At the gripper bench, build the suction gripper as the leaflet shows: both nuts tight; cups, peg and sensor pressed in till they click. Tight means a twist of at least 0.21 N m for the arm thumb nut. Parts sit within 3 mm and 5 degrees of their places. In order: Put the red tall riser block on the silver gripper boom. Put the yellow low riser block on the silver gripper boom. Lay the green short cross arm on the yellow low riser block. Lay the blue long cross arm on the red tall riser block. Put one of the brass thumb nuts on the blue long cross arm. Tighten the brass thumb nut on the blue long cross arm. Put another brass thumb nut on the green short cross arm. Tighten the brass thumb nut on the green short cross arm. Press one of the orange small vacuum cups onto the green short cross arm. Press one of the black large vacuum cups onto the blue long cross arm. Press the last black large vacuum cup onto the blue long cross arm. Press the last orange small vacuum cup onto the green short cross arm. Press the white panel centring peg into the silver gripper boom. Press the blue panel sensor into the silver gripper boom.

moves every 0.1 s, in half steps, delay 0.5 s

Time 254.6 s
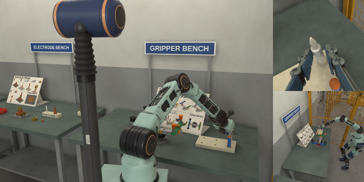C515 R643664597548565559577500437031e547565521

hold
hold
hold
hold
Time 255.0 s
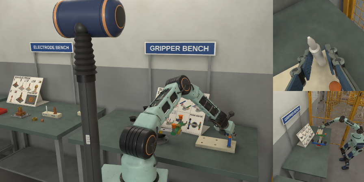C515 R644666597548564559577500437031e548566522

hold
hold
R500486500
R498470501
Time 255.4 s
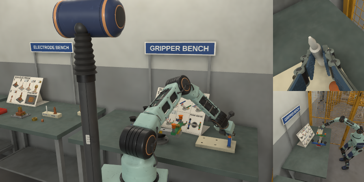C515 R644666597548564559577500437019e548567521

R491452499
R481440497500498500500
R458436493500496500500
R435438489498496501500
R419440487498496501500
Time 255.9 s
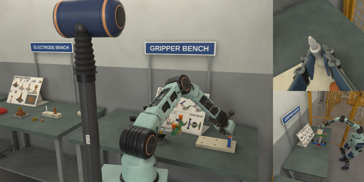C515 R644664597548564559577500437018e548566521

R412440484498494501500
R410440484498492501500
R410442484498494501500
R411450488499494503500
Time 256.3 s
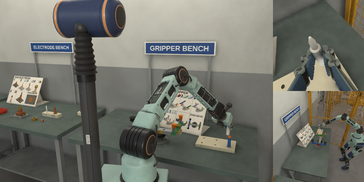C515 R637651596548564560578500438018e544555517

R406454492501494502500
R404462497500494500500
R403470504498494501500
R400480510498494501500
